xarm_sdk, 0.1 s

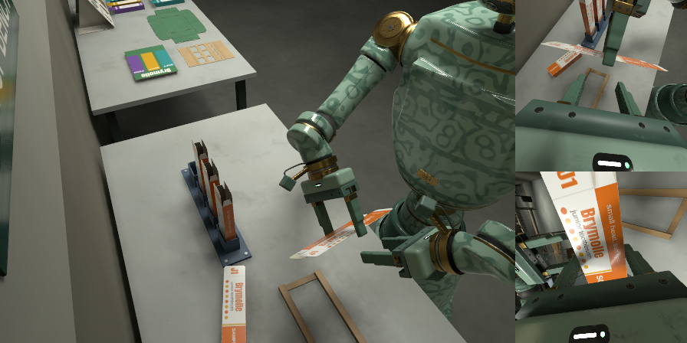R 524 24 229, 14 70 -70, 14 -71 -69, 78. L 525 106 253, 14 -74 -66, -98 0 -21, 55. Base. Camera 949 297 847, -44 -58 -68, -78 62 -2
right.set_servo_cartesian([523.9, 24.4, 228.9, -135.5, -11.3, 0.0])
right.set_gripper_position(599)
left.set_servo_cartesian([524.8, 105.7, 253.1, -162.4, -46.1, -102.9])
left.set_gripper_position(427)
base.move(0.0, 0.0, 0.0)

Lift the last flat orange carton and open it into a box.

right.set_servo_cartesian([523.2, 24.5, 229.7, -135.3, -11.3, 0.0])
right.set_gripper_position(581)
left.set_servo_cartesian([526.8, 97.0, 248.4, -162.2, -46.2, -103.0])
base.move(-0.1, 0.0, 0.0)
